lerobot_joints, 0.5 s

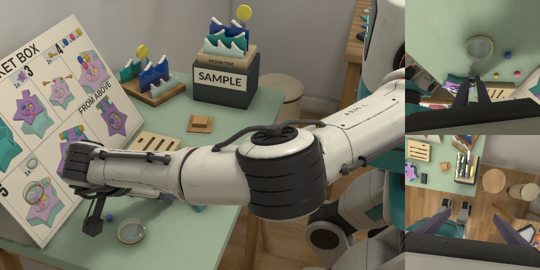R joints 140 50 -92 114 -44 108 -109, 292 -207 325, 0 0 -100, 0 -100 0, 128. L joints 95 58 -116 73 142 -75 92, 471 287 23, -15 -63 -76, 98 -2 -17, 19. Torso joints 289. Base. Camera 196 850 630, 26 -76 -60, -95 -32 -1
{"right_j1.pos": 140.2, "right_j2.pos": 50.5, "right_j3.pos": -92.5, "right_j4.pos": 114.3, "right_j5.pos": -44.3, "right_j6.pos": 108.1, "right_j7.pos": -109.0, "right_grip.pos": 100, "left_j1.pos": 95.2, "left_j2.pos": 58.1, "left_j3.pos": -116.5, "left_j4.pos": 73.5, "left_j5.pos": 141.7, "left_j6.pos": -74.7, "left_j7.pos": 91.9, "left_grip.pos": 15, "t1.pos": 288.9, "forward.pos": 0.0, "left.pos": 0.0, "turn_left.pos": 0.0}

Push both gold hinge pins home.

{"right_j1.pos": 140.2, "right_j2.pos": 50.5, "right_j3.pos": -92.5, "right_j4.pos": 114.3, "right_j5.pos": -44.3, "right_j6.pos": 108.1, "right_j7.pos": -109.0, "right_grip.pos": 100, "left_j1.pos": 96.7, "left_j2.pos": 58.6, "left_j3.pos": -115.9, "left_j4.pos": 74.5, "left_j5.pos": 140.9, "left_j6.pos": -75.7, "left_j7.pos": 92.8, "left_grip.pos": 42, "t1.pos": 288.9, "forward.pos": -0.2, "left.pos": 0.0, "turn_left.pos": 0.0}
